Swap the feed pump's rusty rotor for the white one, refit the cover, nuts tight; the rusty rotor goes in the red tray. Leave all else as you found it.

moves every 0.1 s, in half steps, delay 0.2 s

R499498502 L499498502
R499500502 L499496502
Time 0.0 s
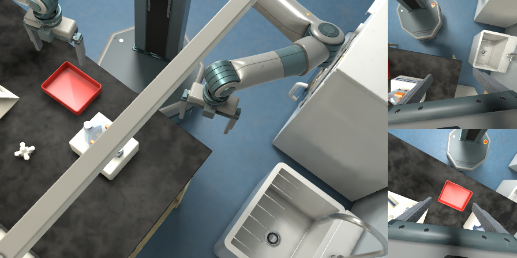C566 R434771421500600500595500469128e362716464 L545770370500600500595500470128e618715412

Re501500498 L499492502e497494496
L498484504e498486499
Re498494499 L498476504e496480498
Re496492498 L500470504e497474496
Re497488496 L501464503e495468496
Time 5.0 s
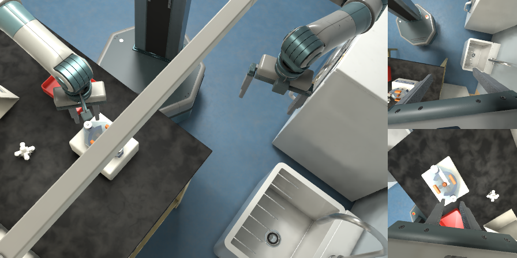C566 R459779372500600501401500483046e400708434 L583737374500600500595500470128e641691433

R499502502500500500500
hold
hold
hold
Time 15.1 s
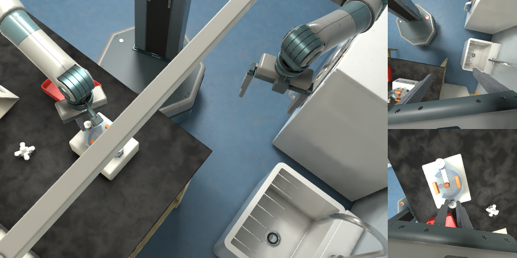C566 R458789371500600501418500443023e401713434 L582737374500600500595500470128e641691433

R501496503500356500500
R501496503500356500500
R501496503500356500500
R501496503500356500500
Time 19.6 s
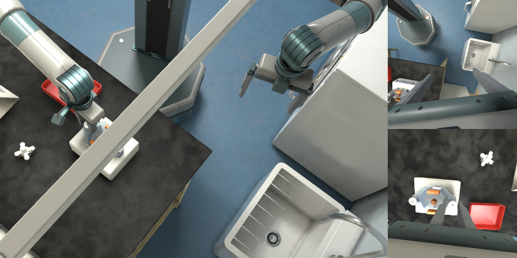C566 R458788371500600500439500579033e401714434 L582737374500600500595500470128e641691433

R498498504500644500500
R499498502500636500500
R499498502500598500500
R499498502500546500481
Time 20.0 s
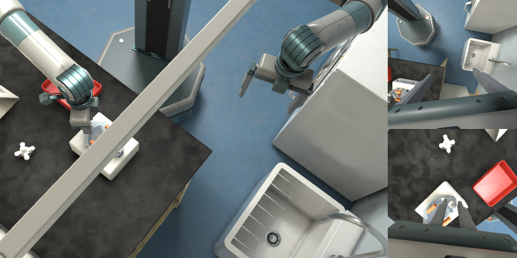C566 R458788371500600500507500600033e400715435 L582737374500600500595500470128e641691433

R500498504500474500500
R498498504500414500500
R498498504500376500500
R498498504500360500500
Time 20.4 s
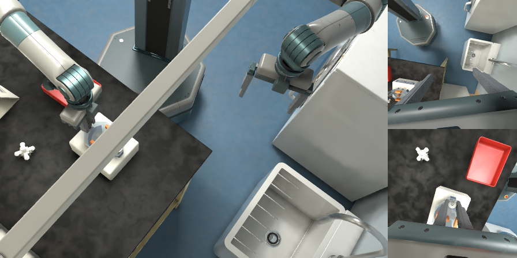C566 R458788371500600500543500590023e400715435 L582737374500600500595500470128e641691433

R498498504500356500500
R499498502500356500500
R499496502500356500500
R499496502500356500500
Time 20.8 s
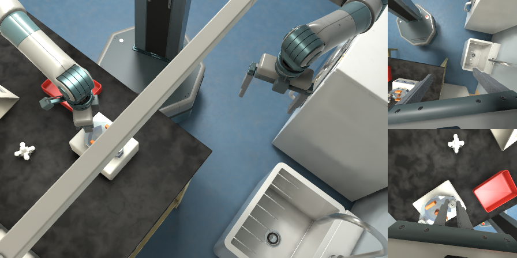C566 R458788371500600501460500592023e401714434 L583737374500600500595500470128e641691433

R499496502500356500500
R499496502500356500500
R499496502500356500500
R499496502500356500500
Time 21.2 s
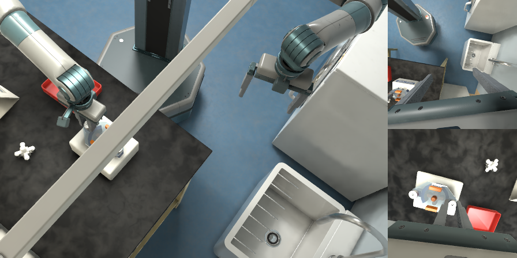C566 R458788371500600501405500532023e401713434 L582737374500600500595500470128e641691433

R499496502500356500500
R499496502500356500500
R499496502500356500500
R499496502501356498500
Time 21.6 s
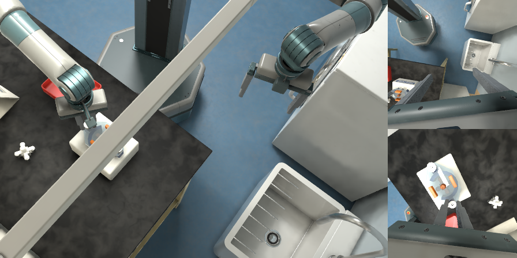C566 R458788371499600500412500452023e401713434 L582737374500600500595500470128e641691433

R501496503501356498500
R501496503501356498500
R501496503500356500500
R501496503501356498500
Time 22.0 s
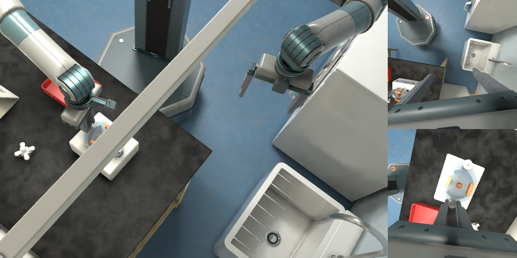C566 R458788371499600500467500406023e401712434 L582737374500600500595500470128e641691433

R501496503501356498500
R501496503500356500500
R501496503500356500500
R501496503500356500500
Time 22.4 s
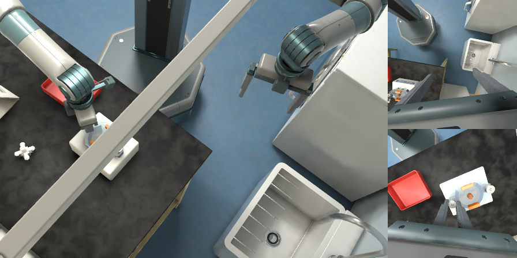C566 R458788371500600500556500417023e401712434 L582737374500600500595500470128e641691433

R501496503500356500500
R500496504500356500500
R500496504500356500500
R500496504500362500500
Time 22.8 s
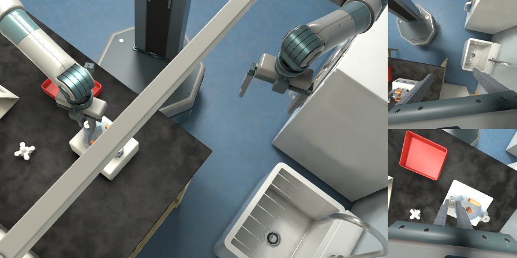C566 R458788371500600500599500486023e401711434 L582737374500600500595500470128e641691433

R500496504500402500500
R500496504500446500500
hold
hold
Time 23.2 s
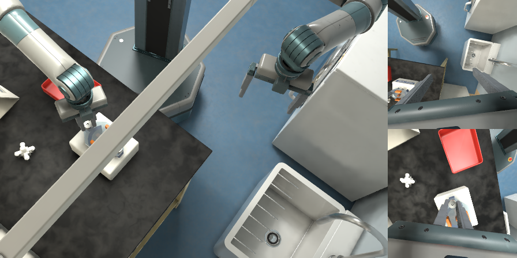C566 R458788371500600500584500554023e400711434 L582737374500600500595500470128e641691433

hold
hold
R498496504500502500510
R498496504500510500500
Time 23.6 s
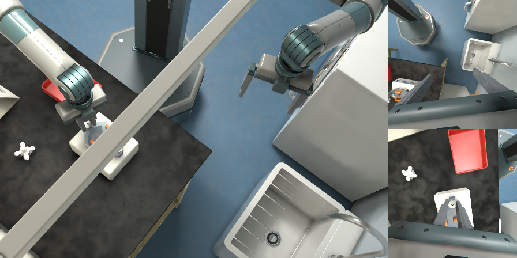C566 R458788371500600500582500557023e400711434 L582737374500600500595500470128e641691433

R498498504500548500500
R499500502500592500500e508498497
R499500502500626500500
R499498502500638500500
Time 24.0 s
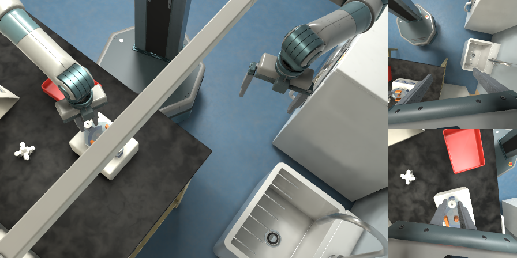C566 R458788371500600500592500538033e400711434 L583737374500600500595500470128e641691433

R498498504500642500500
R498498504500644500500
R498498504500644500500
R498498504500644500500
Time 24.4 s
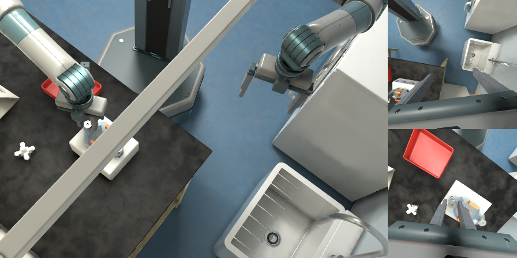C566 R458788371500600500595500469033e401711434 L582737374500600500595500470128e642690433

R499498502500644500500
R499498502500644500500
R499498502498644499500
R498498504498642499500
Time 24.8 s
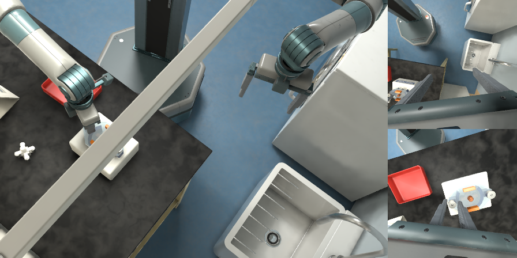C566 R458788371500600500531500405033e401712434 L582737374500600500595500470128e642690433

R498498504498642499500
R498498504500644500500
R499498502500644500500e509498495
R499496502500644500500
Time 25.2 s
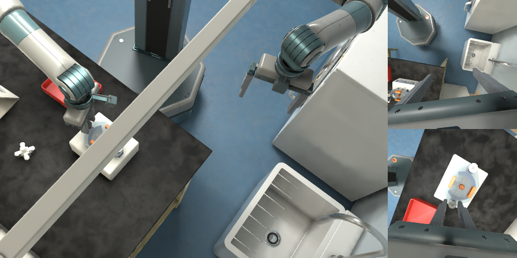C566 R458788371500600500461500408033e401712434 L582737374500600500595500470128e642690433

R499496502500644500500
R498496504500644500500
R498498504500644500500
R498500504500642500500
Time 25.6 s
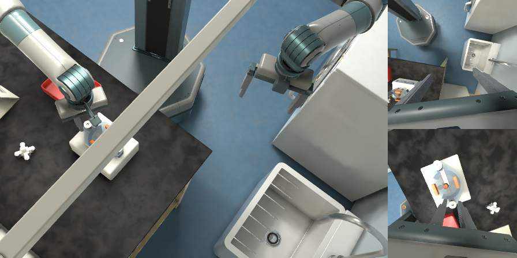C566 R458788371500600501403500477033e401712434 L583737374500600500595500470128e641691433

R498498504500642500500
R499498502500644500500
R499498502500644500500
R499498502500644500500
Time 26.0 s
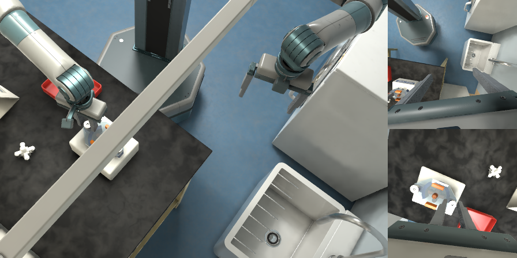C566 R458788371500600501412500547033e401713434 L582737374500600500595500470128e641691433

R498498504499644502500
R498498504499644502500
R498498504500644500500
R498498504500636500500
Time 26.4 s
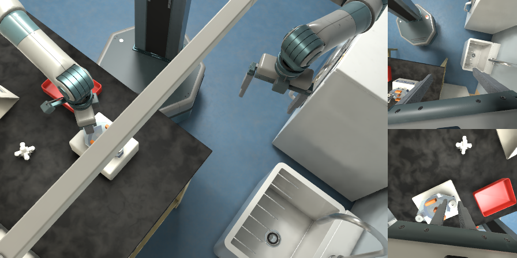C566 R458788371500600500486500599033e401714434 L582737374500600500595500470128e641691433

R498498504500598500500
R498498504500546500481
R501498503500474500500
R501498503500414500500
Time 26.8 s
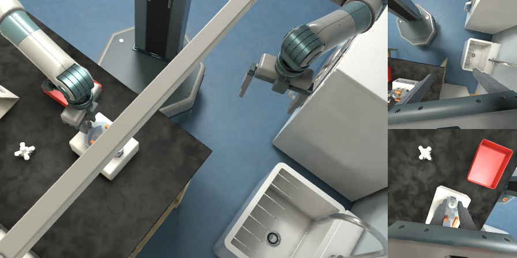C566 R458788371500600500545500590033e401714435 L582737374500600500595500470128e641691433

R501498503500376500500
R501498503500360500500
R499498502500356500500
R499498502500356500500
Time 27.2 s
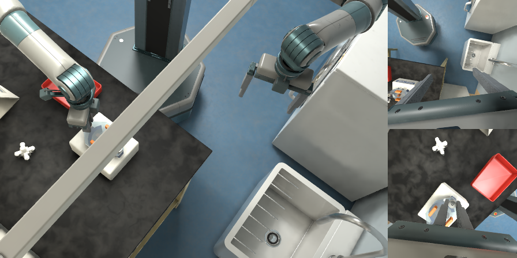C566 R458788371500600500490500600023e401714434 L582737374500600500595500470128e641691433

R499498502500356500500
R499498502500356500500
R499498502500356500500
R499498502500356500500
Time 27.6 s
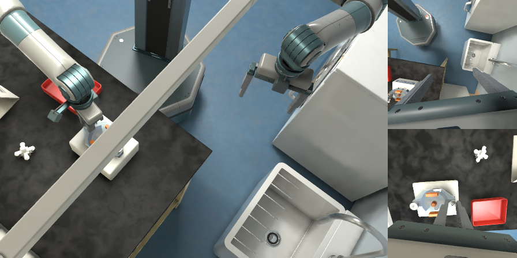C566 R458788371500600500426500568023e401713434 L582737374500600499595500470128e641691433

R499498502500356500500
R499498502500356500500
R499498502500356500500
R499498502500356500500
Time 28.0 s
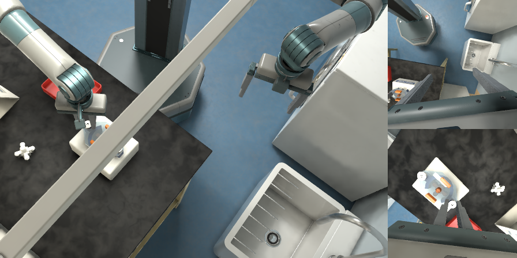C566 R458788371500600500402500481023e401712434 L582737374500600500595500470128e641691433

R499498502500356500500
R499498502500356500500
R499498502500356500500
R499498502500356500500
